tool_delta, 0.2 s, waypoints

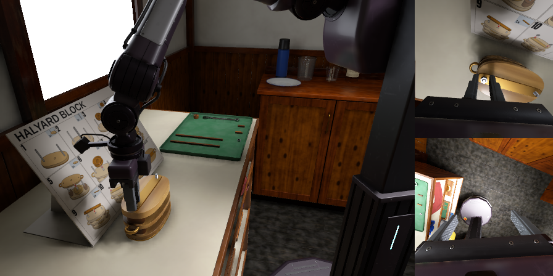R 559 129 1268, 0 100 0, 98 0 18, 110. L -166 411 544, 0 100 0, 4 0 100, 21. Base. Camera 1371, 0 42 91, 100 0 0

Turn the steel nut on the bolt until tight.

R500500500500500500500 L499500501500500489479 B500500500
